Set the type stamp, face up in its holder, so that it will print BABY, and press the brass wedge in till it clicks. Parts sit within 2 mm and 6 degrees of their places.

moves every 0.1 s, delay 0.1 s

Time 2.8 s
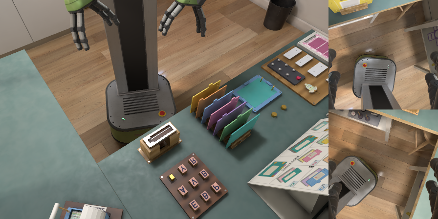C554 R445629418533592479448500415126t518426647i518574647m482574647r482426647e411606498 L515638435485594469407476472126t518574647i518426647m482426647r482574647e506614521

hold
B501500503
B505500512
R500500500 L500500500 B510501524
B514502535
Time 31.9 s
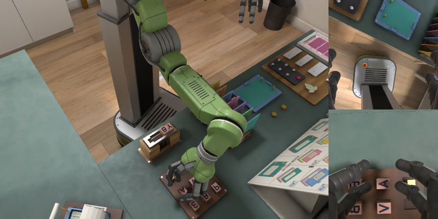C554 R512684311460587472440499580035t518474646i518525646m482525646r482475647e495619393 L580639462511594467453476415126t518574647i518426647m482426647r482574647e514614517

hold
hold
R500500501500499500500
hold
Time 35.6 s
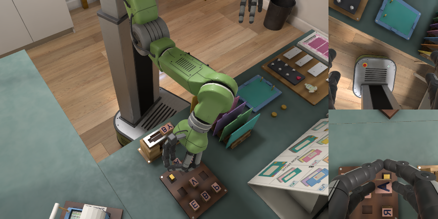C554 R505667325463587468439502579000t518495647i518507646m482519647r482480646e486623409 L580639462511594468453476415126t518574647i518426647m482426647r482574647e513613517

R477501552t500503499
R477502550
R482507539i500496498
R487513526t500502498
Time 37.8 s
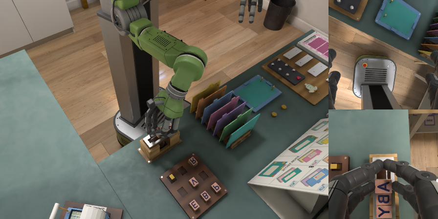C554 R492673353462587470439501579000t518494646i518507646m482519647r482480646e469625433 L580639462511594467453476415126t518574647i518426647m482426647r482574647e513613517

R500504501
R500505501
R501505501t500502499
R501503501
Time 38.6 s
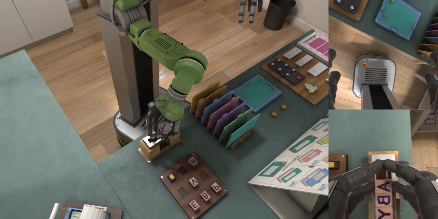C554 R493676353462587470439501579000t518494646i518507646m482519647r482480646e469625433 L580639462511594467453476415126t518574647i518426647m482426647r482574647e513613517

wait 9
Rt500498500i500501499m500498499r500502499
Rt500489501i500510501m500502500r500498500
Rt500481501i500518501m500505500r500495500
Rt500483500i500518501m500506500r500494500
hold
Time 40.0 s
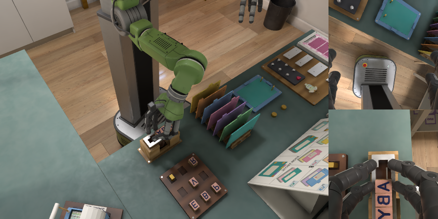C554 R493676353462587470439501579027t518477647i518521647m482523647r482477646e469625433 L580639462511594467453476415126t518574647i518426647m482426647r482574647e513613517

Rr500498500
Rt500499500i500502500m500501500
Ri500499500
R500499501t500501500i500499500
R500497501
R500489500
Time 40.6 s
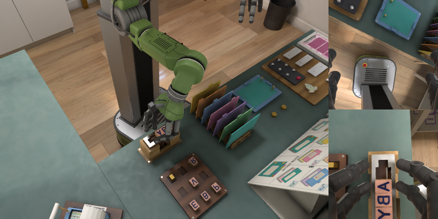C554 R493676353462587470439501579035t518474646i518526647m482526647r482475646e469625433 L580639462511594467453476415126t518574647i518426647m482426647r482574647e513613517

R501481498
R511482486
R522489471
R530497460
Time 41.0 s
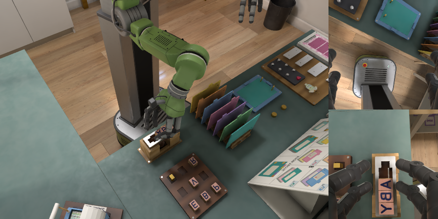C554 R494671351462587469439501579034t518475646i518525647m482526647r482475646e471624430 L580638462511594467453476415126t518574647i518426647m482426647r482574647e513613517

R532501457501500501500
R533502456
R533502457
R533502458
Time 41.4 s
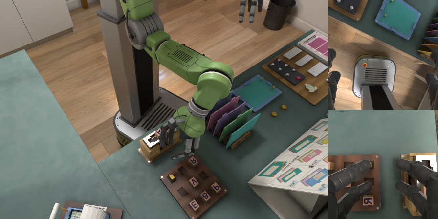C554 R508670334461587471439499580034t518475646i518525647m482526647r482475646e485623413 L580639462511594467453476415126t518574647i518426647m482426647r482574647e513613517

R532502459499500500500
R531505460
R529510462
R523520471
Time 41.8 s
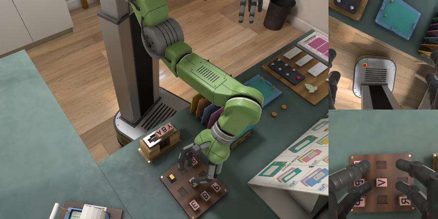C554 R521672316460587471440499580034t518475646i518525647m482526647r482475646e499616395 L580639462511594467453476415126t518574647i518426647m482426647r482574647e513613517

R516529480
R507531491
R502526498
R500516502
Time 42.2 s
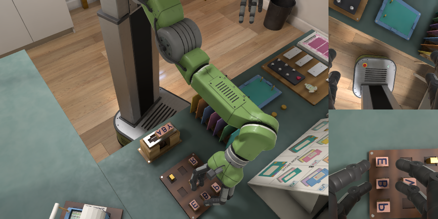C554 R529682307459587471440499580034t518475646i518525647m482526647r482475646e508608384 L580639462511594467453476415126t518574647i518426647m482426647r482574647e513613517

R500506502
hold
hold
R499505501m500499500
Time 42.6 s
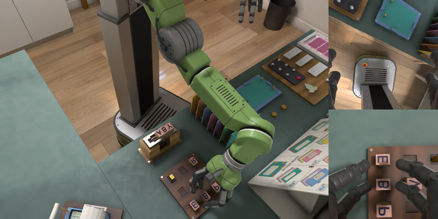C554 R529687307460587470440500580034t518475646i518525647m482526647r482475646e508607383 L580639462511594467453476415126t518574647i518426647m482426647r482574647e513613517

R499510501499500499500
R499511501498500499500
R499509501t500502500i500497500m500498500r500502500
R499507501t500504500i500495500m500495500r500504500
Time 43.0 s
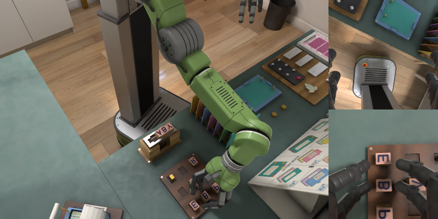C554 R529690307461587469440501580034t518475646i518525647m482525646r482475646e509607383 L580639462511594467453476415126t518574647i518426647m482426647r482574647e513613517

R500503501i500495500r500504500
R500501501t500504500i500495500m500495500r500504500
Rt500504500i500495500m500495500r500504500
Rt500504500i500495500m500495500r500504500
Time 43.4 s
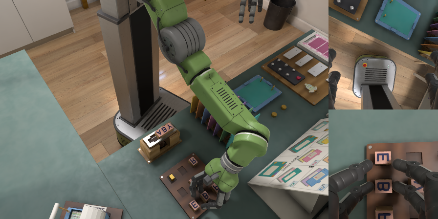C554 R529692307461587469440502580025t518479646i518520647m482520646r482478646e509606382 L580639462511594467453476415126t518574647i518426647m482426647r482574647e513613517

Rt500504500i500495500m500501500r500500501
Rt500504501i500495500m500501500r500499500
Rt500504501i500495500
Rt500504501i500495500
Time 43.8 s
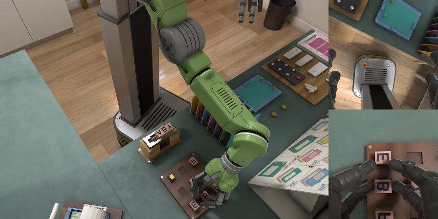C554 R529692307461587469439502580015t518484646i518515647m482520647r482479647e509606382 L580639462511594467453476415126t518574647i518426647m482426647r482574647e513613517

R499499501t500506500i500495500
Rt500506500i500494500
Rt500506500i500494500
Ri500497500m500499500r500501500
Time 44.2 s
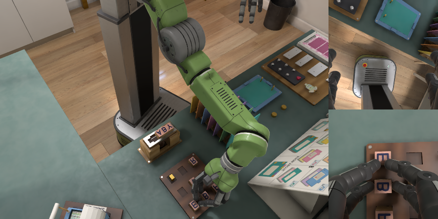C554 R529692307461587469439502580003t518490647i518509647m482520647r482478647e509607382 L580639462511594467453476415126t518574647i518426647m482426647r482574647e513613517

Rt500504498i500494497m500492498r500508498
Rt500503499i500497499m500497500r500503500
Rt500503499i500497499m500498500
Rt500505498i500494497m500495498r500505498
R499497501i500493497r500505498
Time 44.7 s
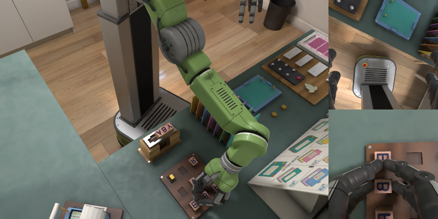C554 R529692307461587469439502580000t518493647i518507647m482519647r482479647e509607382 L580639462511594467453476415126t518574647i518426647m482426647r482574647e513613517

R499489501
R499479501
R500464501
R498453503
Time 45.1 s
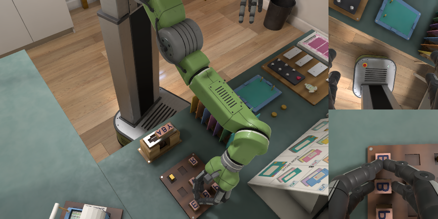C554 R529688307461587469439502580000t518494647i518506647m482518646r482480646e508608384 L580639462511594467453476415126t518574647i518426647m482426647r482574647e513613517

R490451512i500494498e486514518
R480458522e480518524
R470474532t500503499i500495498e475521531
R464488538t500503498e471520536
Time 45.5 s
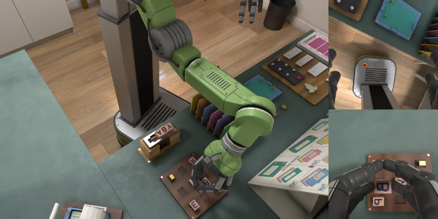C554 R525670311462587468439502579000t518494647i518506647m482518646r482480646e501615392 L580639462511594468454476415126t518574647i518426647m482426647r482574647e513613517

R461497542e469519539
R461499542e469516540
R461501542
R460501543
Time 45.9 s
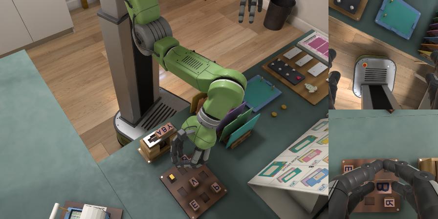C554 R510667327462587468439503579000t518494646i518506647m482518646r482480646e488622408 L580639462511594467453476415126t518574647i518426647m482426647r482574647e513613517

R460500543
R462501541
R470507532i500496498
R479513522
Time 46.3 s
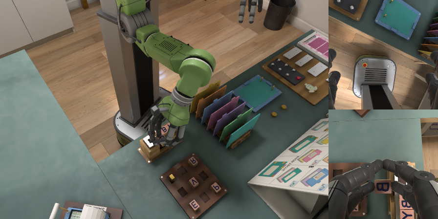C554 R494667344462587468439502579000t518494646i518506647m482518646r482480646e474625426 L580639462511594467453476415126t518574647i518426647m482426647r482574647e513613517

R490515511t500503499
R497513503
R500509501
Rt500503498
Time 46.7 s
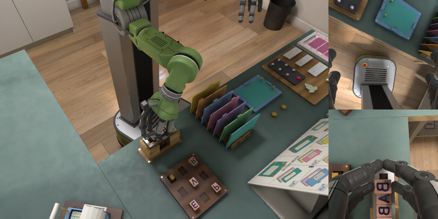C554 R488672350461587469439502580000t518493646i518506647m482518646r482480646e470625433 L580638462511594467453476415126t518574647i518426647m482426647r482574647e513613517

hold
hold
hold
hold
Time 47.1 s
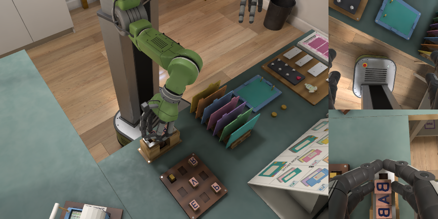C554 R488673350461587469439502580000t518493646i518506646m482518646r482480646e470625433 L580639462511594467453476415126t518574647i518426647m482426647r482574647e513613517

Rt500502499
Ri500497498
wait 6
R500501501500499500500
R501502501
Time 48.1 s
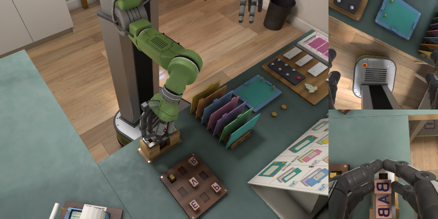C554 R488673350461587469439502580000t518493646i518506646m482518646r482480646e470625433 L580639462511594467453476415126t518574647i518426647m482426647r482574647e513613517

R501502501
R500501501
R500502501
R500504501
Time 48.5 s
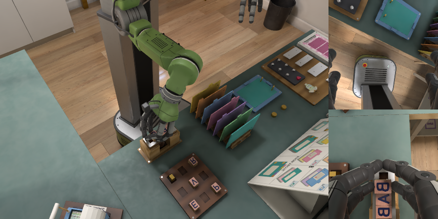C554 R489674350461587468439502579000t518493646i518506646m482518646r482480646e469625433 L580639462511594467453476415126t518574647i518426647m482426647r482574647e513613517

R500504501t500503499
R499504501
R499503500
R499503500
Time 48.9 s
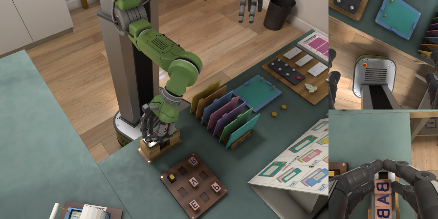C554 R489676350461587469439501579000t518493646i518506646m482518646r482480646e469625433 L580639462511594467453476415126t518574647i518426647m482426647r482574647e513613517

hold
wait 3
R500500501
hold
Rt500502499
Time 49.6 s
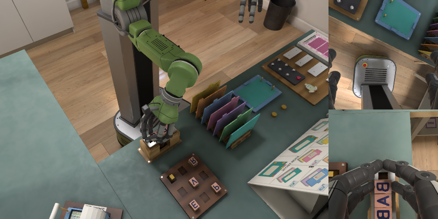C554 R489676350461587468439502579000t518493646i518506646m482518646r482480646e469625433 L580639462511594467453476415126t518574647i518426647m482426647r482574647e513613517

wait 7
Rt500501499i500498499m500496499r500504499
Rt500493500i500507500m500500499r500501499
Rt500483501i500517501m500505500r500497500
Rt500481500i500520501m500507500r500495500
Rm500507501
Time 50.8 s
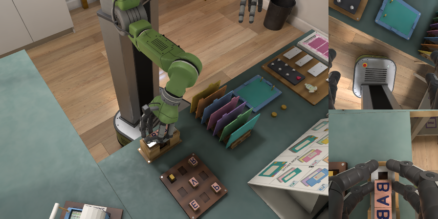C554 R489676350461587468439501579017t518483647i518515646m482521646r482478646e469625433 L580639462511594467453476415126t518574647i518426647m482426647r482574647e513613517

Rt500494500m500504500
Ri500503500
Rt500500501
R500499500t500501500
R500497500i500499500
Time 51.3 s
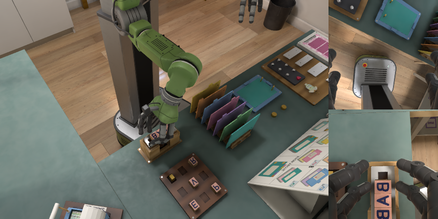C554 R489676350461587468439502579037t518473647i518527647m482526646r482475646e469625433 L580639462511594467453476415126t518574647i518426647m482426647r482574647e513613517

R500492500t500501500
R500485500
R504482492t500505500i500495500m500496500r500504500
R512487476501500499500
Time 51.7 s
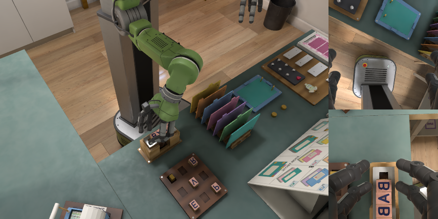C554 R489672350461587468439502579035t518474647i518526647m482526646r482475646e469625433 L580639462511594467453476415126t518574647i518426647m482426647r482574647e513613517

R518495462502500499500m500496500r500504500
R522501455502500498500t500503499i500495499m500496499r500505499
R522506455502501498500t500501500i500499500m500499500r500501500
R520513460502501498500
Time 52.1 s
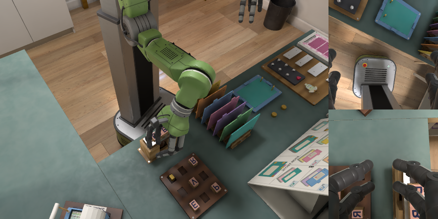C554 R497671334463588471439501579025t518480646i518520646m482521646r482480646e478625420 L580639462511594467453476415126t518574647i518426647m482426647r482574647e513613517

R516521468502500498500t500499501m500500501
R510528479
R505530490
R502527498
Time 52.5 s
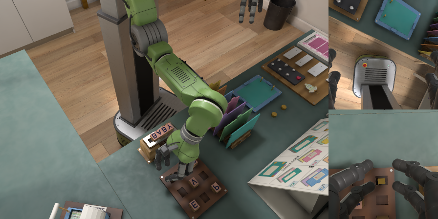C554 R503681322464590474440499580026t518479647i518521647m482521647r482479646e486623406 L580639462511594467453476415126t518574647i518426647m482426647r482574647e513613517

R501520501
R500510502
R499503502500500499500
hold
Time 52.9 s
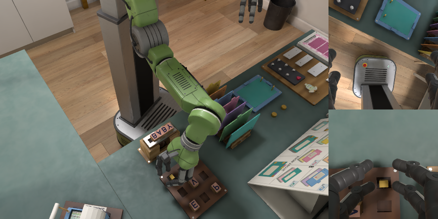C554 R503687322464590473440499580026t518479647i518521647m482521647r482479646e487623404 L580639462511594467453476415126t518574647i518426647m482426647r482574647e513613517

hold
R499504501499499499500
R498509500
R498511501499500499500
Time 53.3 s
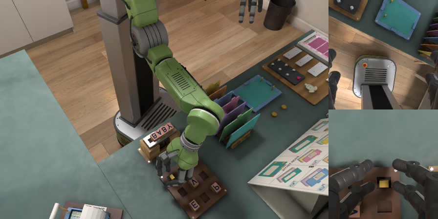C554 R503689322465590473439500579026t518479647i518521647m482521647r482479646e487623405 L580639462511594467453476415126t518574647i518426647m482426647r482574647e513613517

R499509501t500504500i500497500m500497500r500502500
R500507501t500506500i500495500m500495500r500504500
R500504501t500506500i500495500m500495500
Rt500506500i500495500m500495500r500504500
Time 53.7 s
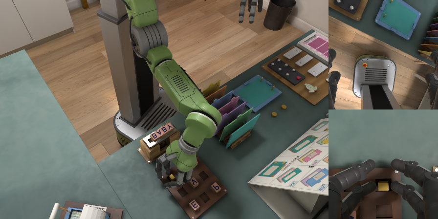C554 R503693322466590473439501580019t518483647i518518647m482518647r482481646e486623405 L580639462511594467453476415126t518574647i518426647m482426647r482574647e513613517

Rt500506500i500495500m500495500r500504500
Rt500506500i500495500m500495500r500504500
Rt500506500i500495500m500497500r500505500
Rt500506500i500495500m500500499r500499500
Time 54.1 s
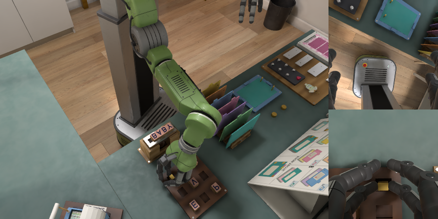C554 R503693322466590473439501580006t518490647i518512647m482514647r482484647e486623405 L580639462511594467453476415126t518574647i518426647m482426647r482574647e513613517

Rt500505500i500495500m500500499r500499500
Ri500495500
Rt500502499i500497499m500496499r500504499
Rt500506497i500492496m500490497r500510497
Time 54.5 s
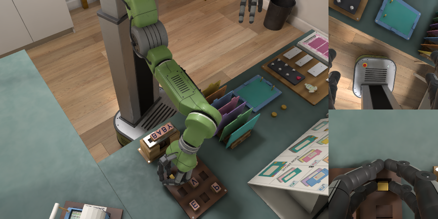C554 R503693322466590473439501580000t518495647i518508647m482514647r482484647e486623405 L580639462511594467453476415126t518574647i518426647m482426647r482574647e513613517

Rt500504498i500495497m500493498r500507498
hold
Ri500496498
hold
R499497501
R499490501
R500481501
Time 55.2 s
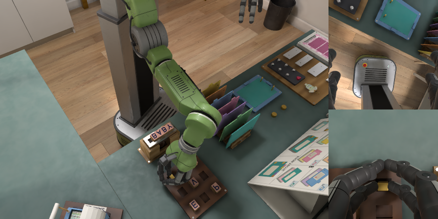C554 R503693322466590473439501579000t518495647i518508646m482513647r482485647e486623405 L580639462511594467453476415126t518574647i518426647m482426647r482574647e513613517

R500467501499500500500
R498456502
R493453510498500499500t500502498i500496498
R486457519497500498500
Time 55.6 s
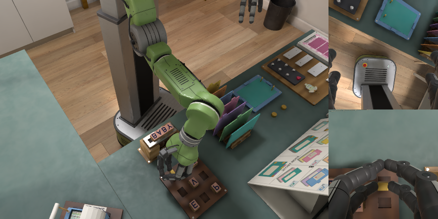C554 R503680322466590472439502579000t518496647i518508646m482513647r482485647e485623407 L580639462511594467453476415126t518574647i518426647m482426647r482574647e513613517

R478471532497500498500
R472484540498501498500
R469495544498501498500e474506548
R469500543498500499500
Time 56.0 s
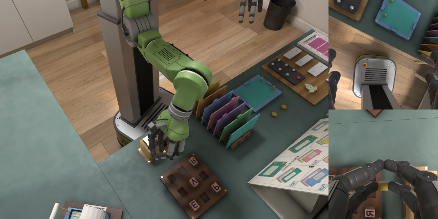C554 R495668333470590468439508579000t518495646i518508646m482513647r482485647e478624420 L580639462511594467453476415126t518574647i518426647m482426647r482574647e513613517

R476507534499500500500
R485512521
R493515510
R497513503
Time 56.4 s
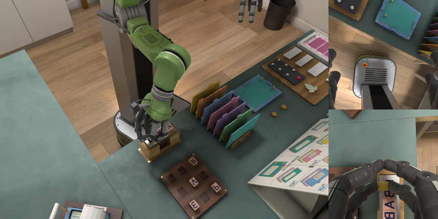C554 R485670347471589466439511579000t518495646i518508646m482513647r482485647e469625436 L580638462511594467453476415126t518574647i518426647m482426647r482574647e514614517

R500508501
R500503500
Ri500497499
hold
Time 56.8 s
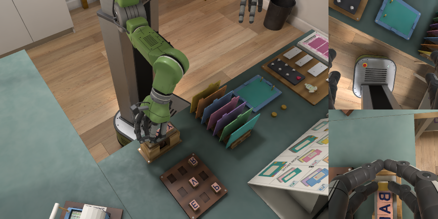C554 R485674347471589466439510579000t518495646i518508646m482513647r482485647e469625437 L580639462511594467453476415126t518574647i518426647m482426647r482574647e514614517

R500499502499500499500
R499501503497499497500
R498502504494499495500
R499502503495500495500
